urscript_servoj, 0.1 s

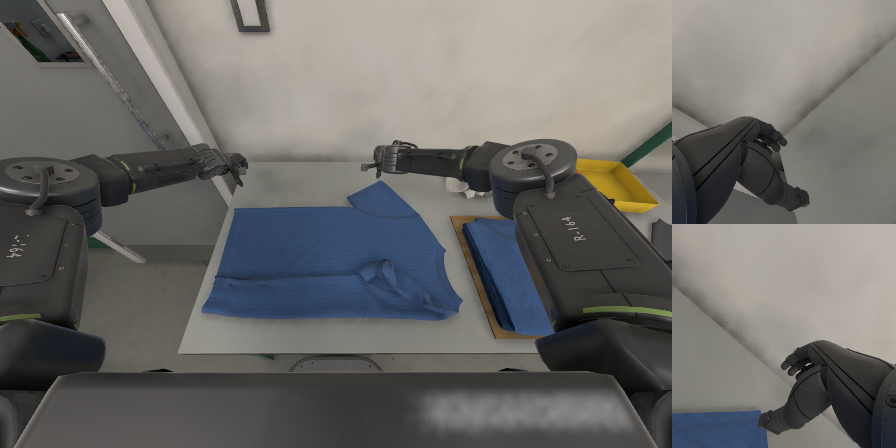R joints 87 19 -122 59 39 -31 87, 735 -143 244, 28 0 -96, 96 0 28, 60, tips 13 3 105, 18 76 105, 3 76 105, -11 76 102, -23 77 91. L joints 87 39 -122 61 62 -20 55, 705 316 234, 17 0 -99, -99 0 -17, 61, tips 12 -3 105, 18 -75 105, 3 -76 105, -11 -76 102, -23 -77 91. Torso joints 737. Base. Head 0 54. Camera 128 1 759, 58 0 -82, 0 -100 0
servoj([1.5114, 0.3323, -2.1258, 1.0276, 0.6742, -0.5477, 1.5241]) # right
rq_move(65) # right
set_thumb([0.013, 0.003, 0.105]) # right
set_index([0.018, 0.076, 0.105]) # right
set_middle([0.003, 0.076, 0.105]) # right
set_ring([-0.011, 0.076, 0.102]) # right
set_little([-0.023, 0.077, 0.091]) # right
servoj([1.5250, 0.6778, -2.1266, 1.0649, 1.0849, -0.3412, 0.9553]) # left
rq_move(63) # left
set_thumb([0.012, -0.003, 0.105]) # left
set_index([0.018, -0.075, 0.105]) # left
set_middle([0.003, -0.076, 0.105]) # left
set_ring([-0.011, -0.076, 0.102]) # left
set_little([-0.023, -0.077, 0.091]) # left
set_torso([0.737])
set_base([0.000, 0.000, 0.0000])
set_head([-0.0015, 0.9510])

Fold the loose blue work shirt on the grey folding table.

servoj([1.5078, 0.3323, -2.1247, 1.0260, 0.6696, -0.5469, 1.5265]) # right
rq_move(64) # right
servoj([1.5204, 0.6766, -2.1244, 1.0616, 1.0813, -0.3396, 0.9569]) # left
set_thumb([0.013, -0.002, 0.104]) # left
set_index([0.018, -0.076, 0.106]) # left
